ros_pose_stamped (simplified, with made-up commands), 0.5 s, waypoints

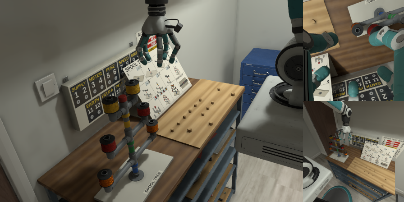R 512 4 411, -1 14 -99, 93 36 5, 80, tips 0 -48 146, 46 -15 147, 28 39 146, -28 39 146, -46 -14 147. Base. Camera 12 757 767, 51 -70 -50, -84 -54 -10
pose: {position: {x: 0.5122, y: 0.0045, z: 0.4115}, orientation: {x: -0.562, y: -0.824, z: -0.056, w: 0.042}}
gripper: {position: 0.0797}
thumb: {thumb_x: 0.0000, thumb_y: -0.0478, thumb_z: 0.1463}
index: {index_x: 0.0457, index_y: -0.0148, index_z: 0.1466}
middle: {middle_x: 0.0281, middle_y: 0.0389, middle_z: 0.1462}
ring: {ring_x: -0.0279, ring_y: 0.0387, ring_z: 0.1463}
little: {little_x: -0.0455, little_y: -0.0145, little_z: 0.1465}
base: {forward: 0.0000, left: 0.0000, turn_left: 0.000}

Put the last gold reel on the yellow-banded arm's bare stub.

pose: {position: {x: 0.4966, y: -0.0926, z: 0.4031}, orientation: {x: -0.562, y: -0.827, z: -0.004, w: 0.005}}
gripper: {position: 0.0793}
thumb: {thumb_x: 0.0000, thumb_y: -0.0479, thumb_z: 0.1462}
index: {index_x: 0.0458, index_y: -0.0148, index_z: 0.1465}
middle: {middle_x: 0.0281, middle_y: 0.0390, middle_z: 0.1461}
ring: {ring_x: -0.0280, ring_y: 0.0389, ring_z: 0.1463}
little: {little_x: -0.0456, little_y: -0.0146, little_z: 0.1465}
